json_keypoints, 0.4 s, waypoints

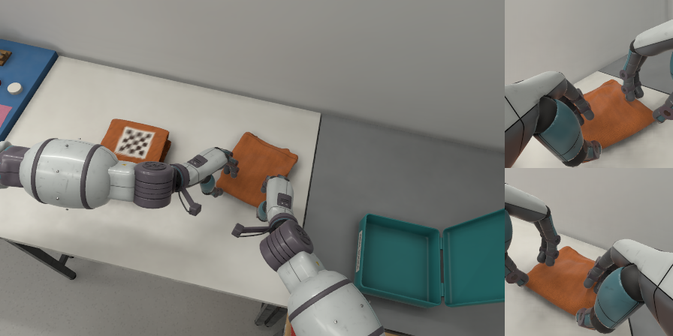R 718 -397 74, 26 21 -94, 96 -15 23, 38, tips 22 29 154, 30 87 155, 6 87 154. L 754 -284 76, 12 -32 -94, -90 37 -24, 38, tips 21 -28 153, 30 -87 155, 6 -87 154. Base. Camera 311 -360 986, 48 1 -88, 15 -99 7
{"right": {"points": [687.1, -422.4, 187.4, 690.4, -392.4, 67.7, 746.2, -401.4, 81.0], "thumb": [21.7, 28.7, 153.5], "index": [29.9, 87.1, 154.8], "middle": [5.7, 87.2, 154.4]}, "left": {"points": [740.3, -245.2, 188.3, 728.1, -273.1, 68.6, 780.6, -294.6, 82.6], "thumb": [21.4, -28.4, 152.9], "index": [30.0, -87.0, 154.6], "middle": [5.7, -87.5, 154.4]}, "base": [0.0, 0.0, 0.000]}

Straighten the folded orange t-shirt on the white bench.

{"right": {"points": [687.4, -422.3, 141.7, 690.5, -392.3, 22.0, 746.5, -401.2, 35.3], "thumb": [21.6, 28.9, 153.5], "middle": [5.7, 87.1, 154.5]}, "left": {"points": [741.0, -245.3, 142.6, 728.5, -273.1, 22.9, 781.5, -294.8, 36.9], "thumb": [21.4, -28.6, 153.0], "index": [30.0, -87.4, 155.3], "middle": [5.6, -87.4, 154.4]}, "base": [-0.1, -0.1, 0.000]}
